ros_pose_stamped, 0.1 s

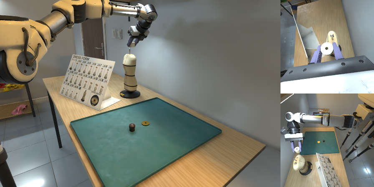R 829 338 357, -5 69 -72, 100 6 -1, 35. Base. Camera 280 -532 447, 54 76 -37, 82 -57 2
pose: {position: {x: 0.8291, y: 0.3381, z: 0.3569}, orientation: {x: -0.637, y: -0.675, z: -0.253, w: 0.273}}
gripper: {position: 0.0346}
base: {forward: 0.0000, left: 0.0000, turn_left: 0.000}

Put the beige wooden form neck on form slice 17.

pose: {position: {x: 0.8459, y: 0.3808, z: 0.3628}, orientation: {x: -0.640, y: -0.668, z: -0.263, w: 0.275}}
gripper: {position: 0.0301}
base: {forward: 0.0001, left: 0.0000, turn_left: 0.000}
